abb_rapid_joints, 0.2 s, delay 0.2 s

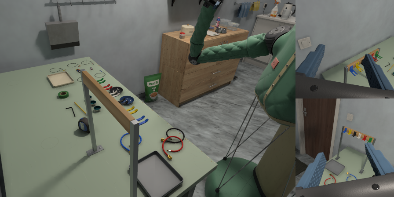R joints 54 31 -9 137 -89 70 -12, 531 -88 583, 26 96 -10, 89 -20 41, 70. L joints 30 75 37 129 -112 91 20, 494 586 702, 97 13 -22, 9 -98 -19, 69. Torso joints 633. Camera 667 926 687, 9 -83 -55, -99 -15 5
T_ROB_R: MoveAbsJ [54.3,30.6,-9.0,137.2,-89.4,70.2,-12.4], vmax, fine, tool0;
T_ROB_R: g_MoveTo 70.0;
T_ROB_L: MoveAbsJ [30.0,75.4,36.6,129.1,-111.7,90.7,20.3], vmax, fine, tool0;
T_ROB_L: g_MoveTo 68.6;
Set_torso [632.6];

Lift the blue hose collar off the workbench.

T_ROB_R: MoveAbsJ [55.5,27.3,-22.3,138.1,-114.2,73.5,1.1], vmax, fine, tool0;
T_ROB_R: g_MoveTo 22.5;
T_ROB_L: MoveAbsJ [26.7,69.5,34.8,133.0,-104.5,90.4,13.2], vmax, fine, tool0;
T_ROB_L: g_MoveTo 23.7;
